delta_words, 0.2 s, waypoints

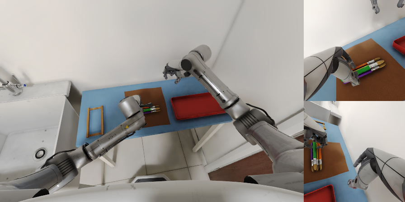R 108 601 550, 0 100 0, -81 0 59, 29, tips 13 19 134, 16 82 135, 7 47 80, -11 43 71. L -59 713 422, 22 98 -1, 21 -6 -98, 4, tips 17 -36 122, 19 -65 124, 7 -49 68, -11 -46 61. Base. Head -3 56. Camera 755, 0 83 56, 100 0 0

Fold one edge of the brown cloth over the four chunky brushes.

R left 1 tipaway 0 close 1t500500500i500500500m500500500r501500500 L up 15 near 10 tipaway 1 cw 8 tipleft 3 open 12t499509500i499491500m500500507r500503507 B500500500 E501500
